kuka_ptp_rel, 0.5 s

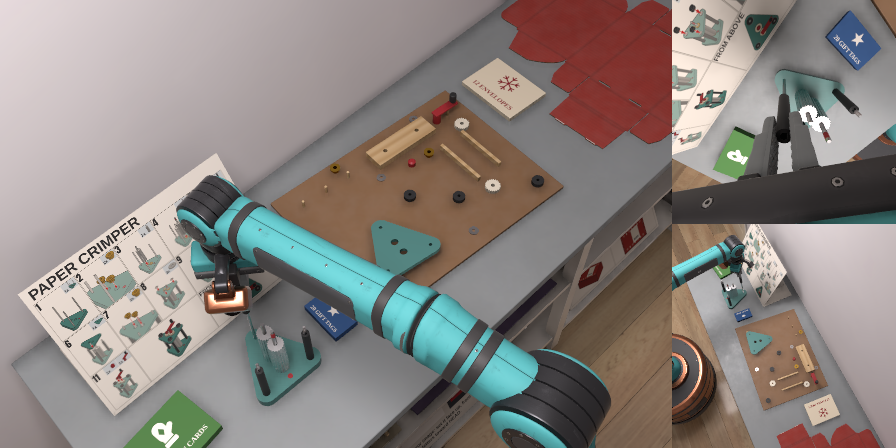R joints -34 5 89 0 86 -130, 597 367 211, 0 0 -100, -27 -96 0, 13. Camera -152 376 1403, 55 -14 -82, -34 -94 -7

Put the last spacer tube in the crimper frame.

PTP_REL {A1 0.04, A2 0.18, A3 5.10, A4 0.00, A5 -5.29, A6 -0.04}
GRIP(0.0)
